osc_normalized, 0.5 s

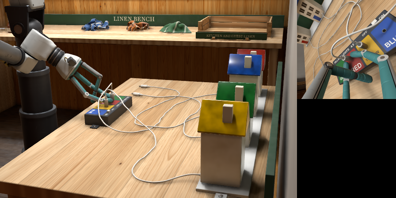R 356 -142 58, 76 19 -63, -62 -11 -78, 46, tips 0 53 154, 15 9 200, -16 8 200. Base. Camera 773 -1352 446, -22 93 -30, 97 22 -3

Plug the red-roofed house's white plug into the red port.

[0.022, 0.009, 0.122, 0.000, 0.000, 0.000, 0.47, 0.000, 0.000, 0.000, 0.000, 0.000, 0.000, 0.000, 0.000, 0.000, 0.000, 0.000, 0.000]
